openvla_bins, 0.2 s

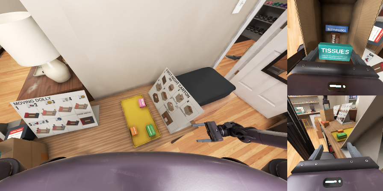R 329 233 596, -98 15 15, -3 -81 58, 80. L -695 312 426, -1 59 81, -54 -68 49, 99. Base. Head 0 54. Camera 751, 0 -59 -81

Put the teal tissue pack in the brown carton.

128 128 128 128 128 128 185 130 149 159 128 128 128 224 128 128 128 128 128
